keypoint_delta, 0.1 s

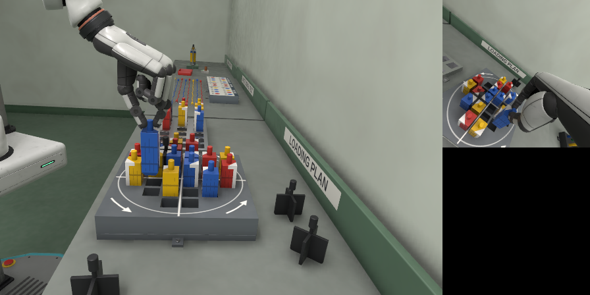R -138 204 639, 5 100 4, 98 -5 17, 0, tips 21 50 176, 23 79 178, 9 64 89, -14 61 80, -31 59 72. Camera 443, 3 37 93, 100 -7 0

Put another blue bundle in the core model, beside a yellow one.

R501531500504499501495500500t502515495i503484494m500500500r500500500l501500500
